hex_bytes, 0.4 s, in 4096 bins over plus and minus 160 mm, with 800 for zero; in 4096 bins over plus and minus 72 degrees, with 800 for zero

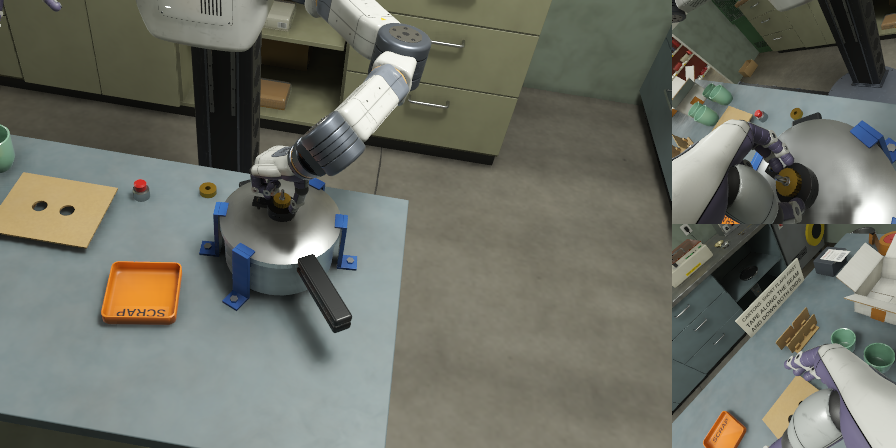R -449 622 1005, 50 58 -65, -87 33 -37, 96, tips 15 -12 123, 21 106 124, 4 106 125, -13 107 122, -28 104 102. L -13 825 845, -1 100 0, 75 1 -67, 36, tips 15 -21 124, 24 -72 125, 6 -72 125, -9 -40 65, -21 -39 60. Camera 1777, 7 72 69, 100 -9 0

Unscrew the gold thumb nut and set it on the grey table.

8008008008008008000008008008008008008008008008008008008008008008007F27FA7E1800800800B0B7FF7B87FF8068378067F783A809800800800800800800
